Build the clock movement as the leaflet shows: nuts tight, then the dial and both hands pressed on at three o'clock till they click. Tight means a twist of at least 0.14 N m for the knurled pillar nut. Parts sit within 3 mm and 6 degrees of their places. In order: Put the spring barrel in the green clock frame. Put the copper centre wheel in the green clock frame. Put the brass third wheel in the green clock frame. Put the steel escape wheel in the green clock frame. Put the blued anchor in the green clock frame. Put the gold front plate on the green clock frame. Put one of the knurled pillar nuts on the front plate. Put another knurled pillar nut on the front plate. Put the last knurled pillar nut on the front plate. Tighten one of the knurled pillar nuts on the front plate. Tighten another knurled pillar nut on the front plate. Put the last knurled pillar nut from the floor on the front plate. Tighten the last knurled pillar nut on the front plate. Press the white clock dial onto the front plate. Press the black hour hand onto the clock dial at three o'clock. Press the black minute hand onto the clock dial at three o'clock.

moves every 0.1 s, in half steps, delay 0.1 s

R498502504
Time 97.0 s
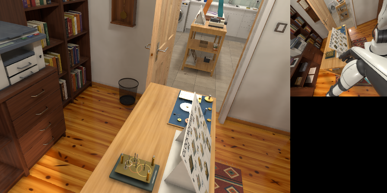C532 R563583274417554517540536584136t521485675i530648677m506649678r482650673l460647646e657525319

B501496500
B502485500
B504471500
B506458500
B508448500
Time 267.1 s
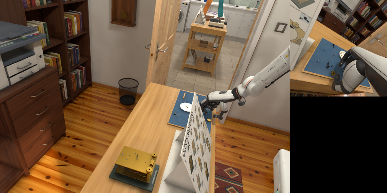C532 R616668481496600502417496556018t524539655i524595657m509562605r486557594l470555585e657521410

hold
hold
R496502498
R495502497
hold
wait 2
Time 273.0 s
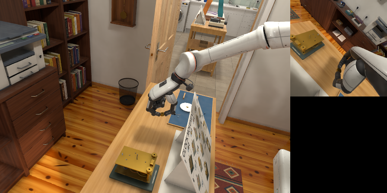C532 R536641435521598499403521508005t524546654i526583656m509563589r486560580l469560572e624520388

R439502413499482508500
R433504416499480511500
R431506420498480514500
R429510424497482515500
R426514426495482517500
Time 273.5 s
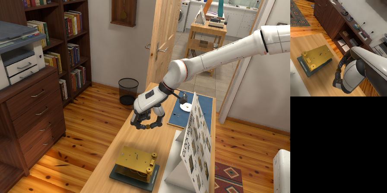C532 R518641411512599503401513490005t524546654i526583656m509563589r486560580l469560572e618521380

R421518430494482518500
R420524436494482518500
R429530447495486517500
R445540460496490514500
R464540477496492511500
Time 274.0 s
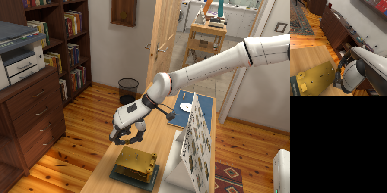C532 R497647393499600501403499474005t524546654i526583656m509563589r486560580l469560572e608528377

R483534495
R493524503
hold
hold
R498502504
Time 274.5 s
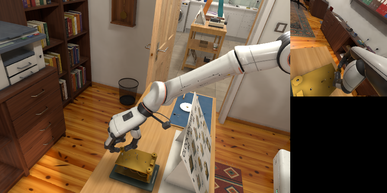C532 R494653390496600499404496471005t524546654i526583656m509563589r486560580l469560572e603533378

hold
hold
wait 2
R499502506
hold
hold
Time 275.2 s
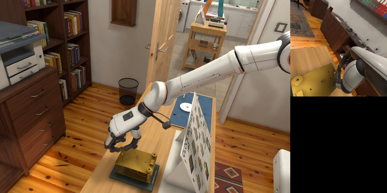C532 R494653391495600499404495472005t524546654i526583656m509563589r486560580l469560572e604533378

hold
R503508500t502505498m500501500r499501499
R504512499
R503514500
R498514501
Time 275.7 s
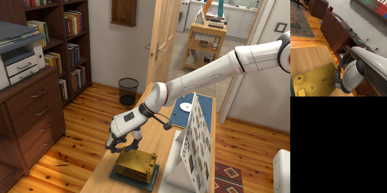C532 R495655391495600499404495472006t526546654i526583656m509564589r485561579l469560572e604533378

R498514501
R498512501
R498514501
R497514502
hold
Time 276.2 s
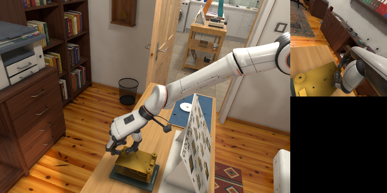C532 R495657390495600499404495472006t526546654i526583656m509564589r485561579l469560572e603534378

hold
hold
R498510501500500500500
hold
hold
R498502504
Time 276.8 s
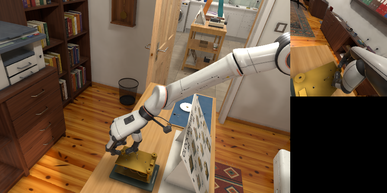C532 R495657390495600499404495472006t526546654i526583656m509564589r485561579l469560572e603534378

R498496504
R498492501
R498488501
hold
hold
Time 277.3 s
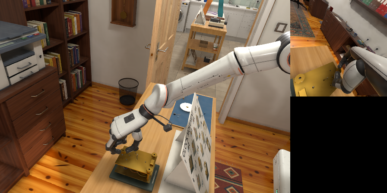C532 R495655390495600499404495472006t526546654i526583656m509564589r485561579l469560572e604533378

R497502502
hold
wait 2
R494506502503502500500
R491508502
R493512501t499505498
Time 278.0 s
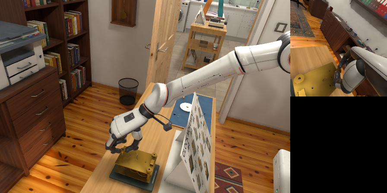C532 R495655391495600500404495472006t526546654i526583656m509564589r485561579l469560572e604533378

R496512501
R498512501
R500512503
R498514504
R497516502
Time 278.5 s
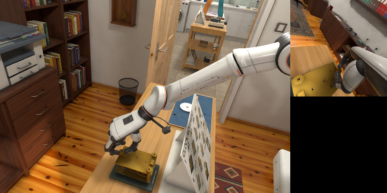C532 R494657390495600501404495472006t524547654i526583656m509564589r485561579l469560572e603534378

hold
hold
R500508503
Rt501503500i500497500
Rt501504500i500496499
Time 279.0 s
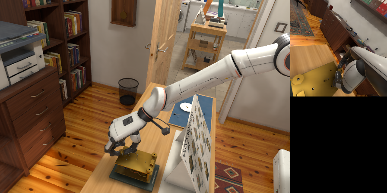C532 R494659390495600501404495472004t524547653i526582656m509564589r485561579l469560572e602535378

R498506501
Rt501505499i501494498
hold
R498504501
R498500501
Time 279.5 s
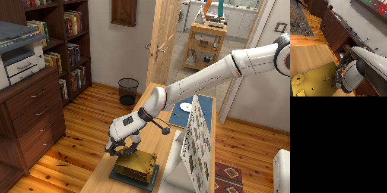C532 R494658390495600501404495472004t524548654i526582657m509564589r485561579l469560572e602534378

R498494501
R498490501t501504499i501496498
R497488502t501503499i501497498m500500501r500500501l501499501
R497492502t500502499i500498499m500499503r500499503l501498503
Rm500499505r500499504l501498504
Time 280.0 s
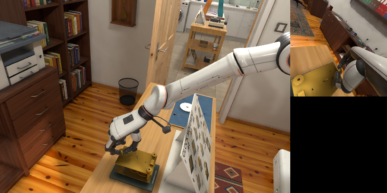C532 R494656390495600501404495472004t525547654i526582657m509564589r485561579l469560572e603533378

Rt500502499m500499505r500499504
Rl501499502
hold
hold
R498506504
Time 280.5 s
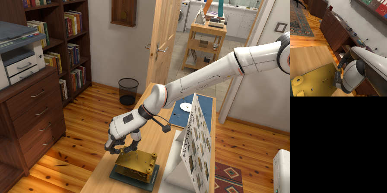C532 R494656390495600501404495472004t525547654i525582657m509563595r486559585l469557577e603533378

R497508505499498498500
R495510504
R497510502
R498512501
R498512501
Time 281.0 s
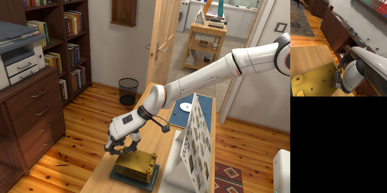C532 R494657390496600500404496472004t525547654i525582657m509563595r486559585l469557577e602534378

R497514502
R497512502
R500510503m500500501r500500501l501500501
Rt500502500i501497499l501500500
Rt500502500i501497499m500500499r500500499
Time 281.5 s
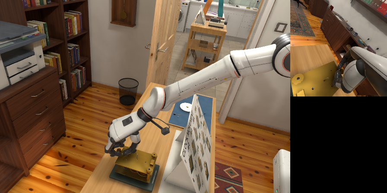C532 R494659390496600500404496472001t525549653i526580656m509563595r486559585l470557577e601535378

R497504502t500503500i501497499m500500498r500501497l500501498
Rm500501497
Rm500500499
Ri500499500
Rt500502500i500498500
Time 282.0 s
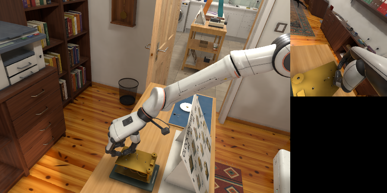C532 R494659390496600500404496472000t525551654i527577655m509563593r486560583l469558575e601535378

Rt500502499m500501498r500501498l500501499
Rt500503499i500498499m500501497l500501498
Rm500501497r500501497l500501498
Rt500504499i500497499
Rm500500499
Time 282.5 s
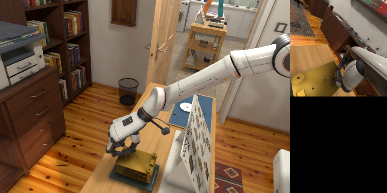C532 R494659390496600500404496472000t525552653i527575654m509564590r486561580l469559573e601535378

Rt500504499l501500499
Rt500505499i500498500
hold
Ri500497499
hold
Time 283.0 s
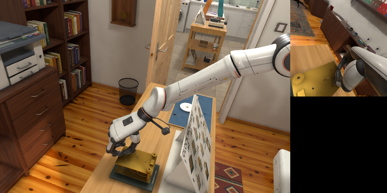C532 R494659390495600500404496472000t525553654i527574655m509564589r486561580l469559572e601535378

hold
hold
hold
hold
hold
